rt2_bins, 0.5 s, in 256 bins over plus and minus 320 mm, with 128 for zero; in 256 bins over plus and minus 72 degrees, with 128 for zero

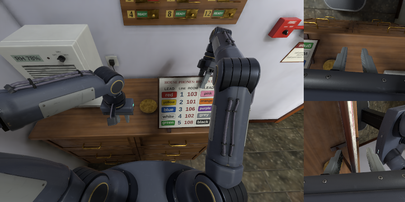R 500 -246 330, -46 24 -85, -88 -3 47, 50. L 307 124 309, 0 0 -100, 0 100 0, 29. Base. Head 0 52. Camera 48 0 773, 61 0 -79, 0 -100 0

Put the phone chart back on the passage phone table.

0 128 128 128 128 128 128 232 128 128 128 128 128 128 188 128 128 128 128 128
